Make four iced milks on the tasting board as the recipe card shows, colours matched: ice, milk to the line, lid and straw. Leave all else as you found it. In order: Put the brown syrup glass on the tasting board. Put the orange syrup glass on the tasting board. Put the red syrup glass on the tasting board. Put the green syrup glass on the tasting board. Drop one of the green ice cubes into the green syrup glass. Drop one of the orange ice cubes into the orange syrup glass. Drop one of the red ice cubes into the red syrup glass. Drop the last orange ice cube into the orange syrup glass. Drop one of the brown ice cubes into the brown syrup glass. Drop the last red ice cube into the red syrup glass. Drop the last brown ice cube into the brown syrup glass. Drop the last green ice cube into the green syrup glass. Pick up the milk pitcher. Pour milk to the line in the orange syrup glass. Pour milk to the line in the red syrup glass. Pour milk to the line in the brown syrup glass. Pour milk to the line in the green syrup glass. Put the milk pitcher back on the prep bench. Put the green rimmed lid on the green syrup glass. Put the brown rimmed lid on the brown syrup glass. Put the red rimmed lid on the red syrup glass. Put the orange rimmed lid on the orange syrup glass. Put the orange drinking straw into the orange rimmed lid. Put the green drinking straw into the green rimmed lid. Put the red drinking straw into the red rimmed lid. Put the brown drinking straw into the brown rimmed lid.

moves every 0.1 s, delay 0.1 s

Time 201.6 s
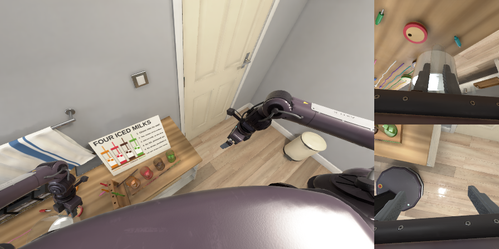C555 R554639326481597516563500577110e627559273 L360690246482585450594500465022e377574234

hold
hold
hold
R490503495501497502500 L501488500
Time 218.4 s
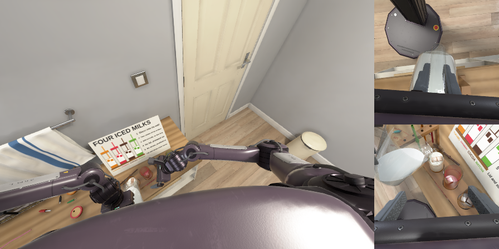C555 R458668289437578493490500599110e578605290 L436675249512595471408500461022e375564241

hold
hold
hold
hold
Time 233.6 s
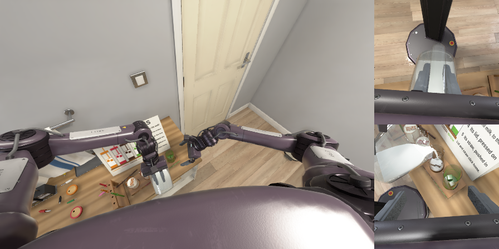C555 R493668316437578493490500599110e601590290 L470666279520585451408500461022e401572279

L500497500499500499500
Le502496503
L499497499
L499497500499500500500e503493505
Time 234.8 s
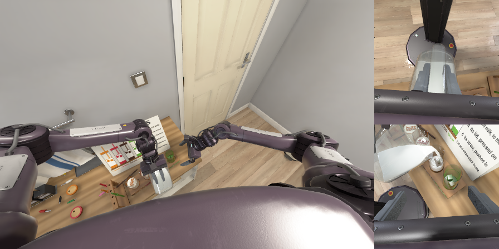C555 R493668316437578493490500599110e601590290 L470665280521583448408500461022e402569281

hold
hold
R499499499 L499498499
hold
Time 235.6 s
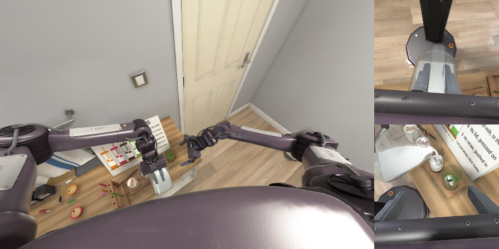C555 R493668316437578493490500599110e601590290 L469665280521583448408500461022e402569281

hold
hold
hold
hold
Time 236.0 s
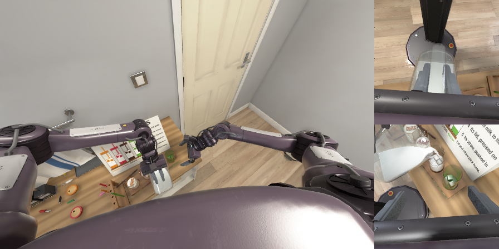C555 R493668316437578493490500599110e601590290 L469665280521583448408500461022e402569281

hold
hold
hold
L500498499500500499500
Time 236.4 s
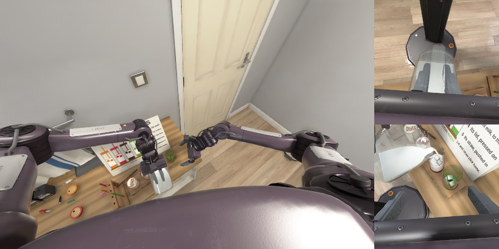C555 R493668316437578493490500599110e601590290 L469665280521583448408500461022e402569281

hold
L499498499499500500500
hold
R500499499
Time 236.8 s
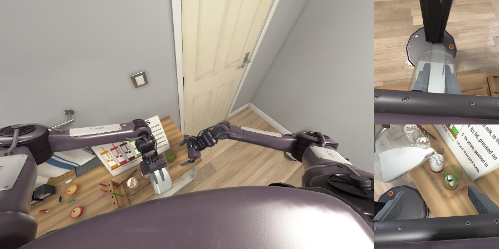C555 R493668316437578493490500599110e601590290 L469665280522582447408500461022e402569281

hold
hold
hold
hold
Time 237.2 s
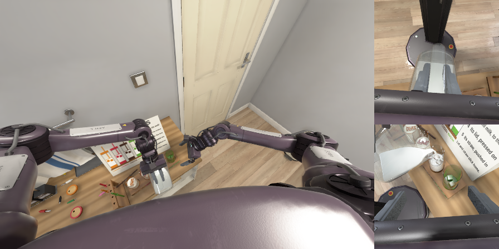C555 R493668316437578493490500599110e601590290 L469665280522582447408500461022e402569281

hold
hold
hold
hold
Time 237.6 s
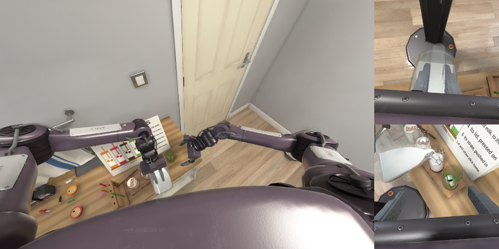C555 R493668316437578493490500599110e601590290 L469665280522582447408500461022e402569281

hold
hold
hold
hold
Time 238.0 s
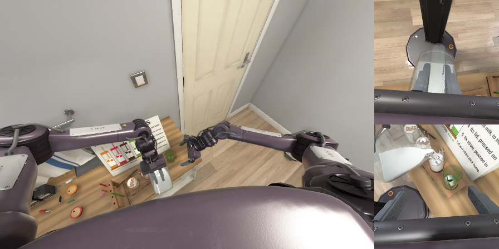C555 R493668316437578493490500599110e601590290 L469665280522582447408500461022e402569281

hold
hold
hold
hold
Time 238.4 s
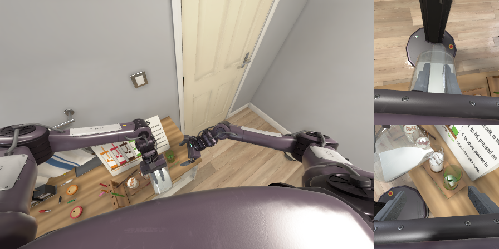C555 R493668316437578493490500599110e601590290 L469665280522582447408500461022e402569281

hold
hold
hold
hold
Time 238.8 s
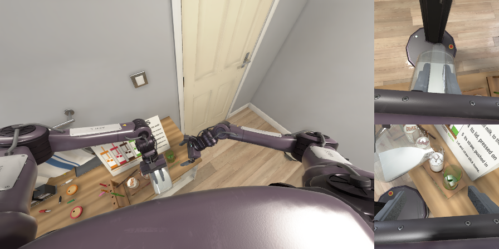C555 R493668316437578493490500599110e601590290 L469665280522582447408500461022e402569281

hold
hold
hold
hold
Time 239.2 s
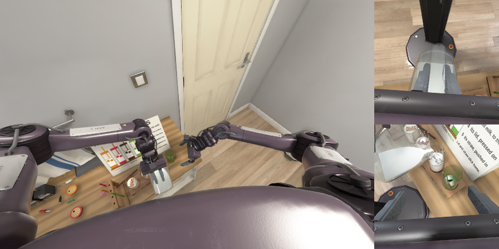C555 R493668316437578493490500599110e601590290 L469665280522582447408500461022e402569281

hold
L500500499501500500500
L501501498502500501500
L501502496504500501500
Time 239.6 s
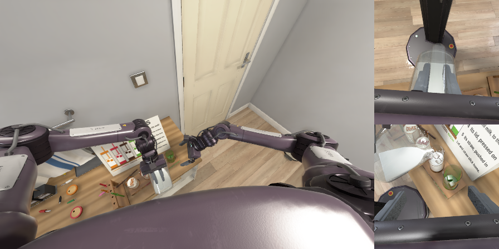C555 R493668316437578493490500599110e601590290 L469665280522583448408500461022e402569281

L501503496504500501500
L501504496504500502500
L501504496504500502500
L501504496504500501500
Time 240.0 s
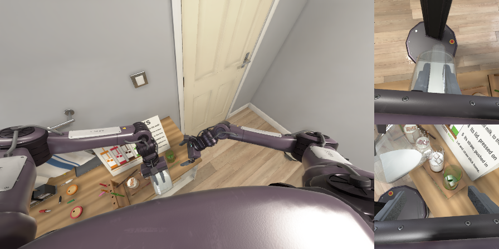C555 R493668316437578493490500599110e601590290 L470668279519586453408500461022e401570280

L501503497503500501500
L501501497502500501500
L500501498502500501500
hold
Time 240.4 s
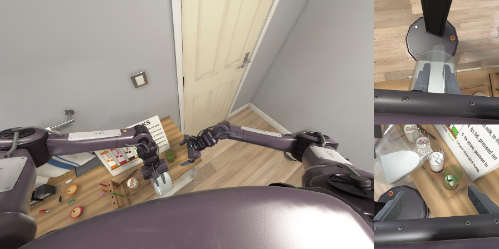C555 R493668316437578493490500599110e601590290 L470669278518588457408500461022e401571279

hold
hold
hold
hold
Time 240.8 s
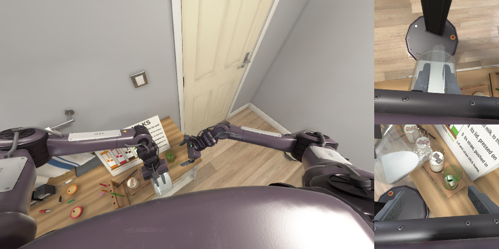C555 R493668316437578493490500599110e601590290 L470669278518589457408500461022e400571279

hold
hold
hold
hold
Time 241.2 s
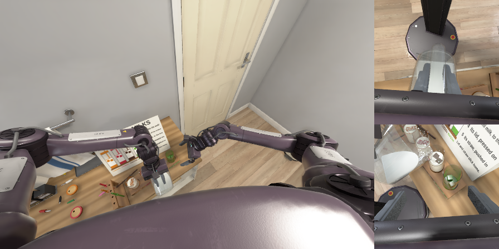C555 R493668316437578493490500599110e601590290 L470669278518589457408500461022e400571279

hold
hold
hold
hold
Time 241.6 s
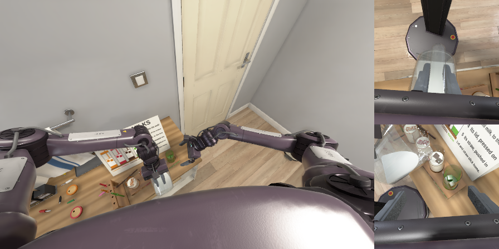C555 R493668316437578493490500599110e601590290 L470669278518589457408500461022e400571279

R506499504 L501498499
R513499509 L502497500
R517499512 L504495503500500500500
R518500512 L506493505499500500500
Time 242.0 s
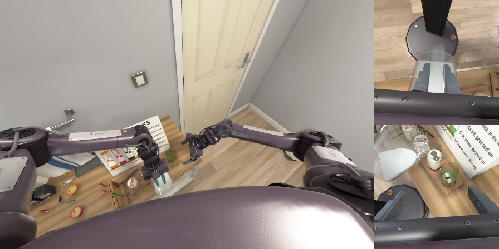C555 R497668319437578493490500599110e602589290 L471669278518588457408500461022e401571279

R517500512 L510491507
R517499512 L513490510499500499500
R517499511 L515491512
R517499511 L516493513499500499500
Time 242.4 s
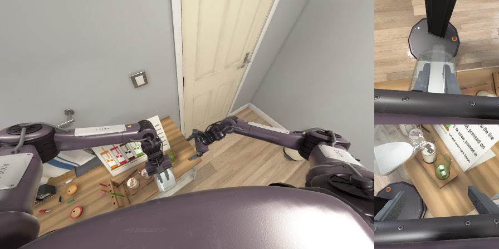C555 R504668325437578493490500599110e605587289 L475666282519587455408500461022e404570282

R515499511 L518496514499500499500
R513499509 L517499514499500499500
R507500504 L515501512498500499500
R502500500 L513502511
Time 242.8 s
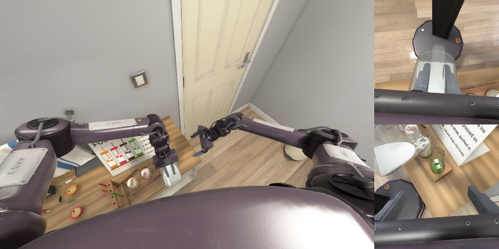C555 R510668329437577493490500599110e606584288 L483665289520586453408500461022e412571287

L509502508499500500500
L506501505499500499500
L503500503499500499500
L500498502499500499500
